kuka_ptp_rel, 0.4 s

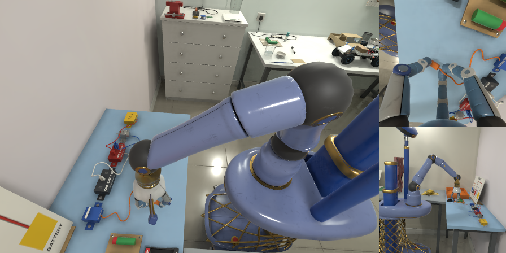R joints -50 31 -38 106 23 48 15, 491 155 56, 6 -1 -100, 97 -22 6, 16, tips 0 -34 149, 6 3 145, -6 3 145. Torso joints 448. Base. Camera 389 373 635, -1 -69 -72, -100 -5 6

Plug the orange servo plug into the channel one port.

GRIP(0.0)
SET_thumb({thumb_x 0.0, thumb_y 11.8, thumb_z 0.4})
